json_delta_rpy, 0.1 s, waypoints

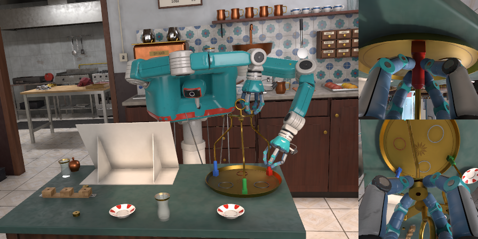R 416 87 296, -1 -11 -99, 53 -85 9, 22, tips 0 -17 123, 17 0 123, 0 18 123, -18 0 122. L 414 173 53, 1 -61 -79, 69 58 -44, 12, tips 0 13 123, 15 0 123, 0 -12 123, -12 0 123. Base. Camera 1558 -651 575, -91 34 -22, 36 93 -7

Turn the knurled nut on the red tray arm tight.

{"right": {"position": {"x": 0.6, "y": -0.1, "z": -0.4}, "rotation": {"roll": -0.1, "pitch": 0.3, "yaw": 5.9}, "grip": 0.19, "thumb": {"thumb_x": 0.0, "thumb_y": -1.4, "thumb_z": 0.2}, "index": {"index_x": 2.3, "index_y": 0.0, "index_z": 0.3}, "middle": {"middle_x": 0.0, "middle_y": 2.3, "middle_z": 0.4}, "ring": {"ring_x": -2.4, "ring_y": 0.0, "ring_z": 0.5}}, "left": {"position": {"x": -0.4, "y": 0.1, "z": -4.6}, "rotation": {"roll": -0.8, "pitch": -0.5, "yaw": 0.5}, "grip": 0.01, "thumb": {"thumb_x": 1.0, "thumb_y": -21.1, "thumb_z": -12.3}, "index": {"index_x": -33.2, "index_y": 2.0, "index_z": -25.9}, "middle": {"middle_x": 4.0, "middle_y": 30.0, "middle_z": -22.0}, "ring": {"ring_x": 31.0, "ring_y": 3.0, "ring_z": -25.0}}, "base": {"forward": -0.3, "left": 0.0, "turn_left": 0.0}}
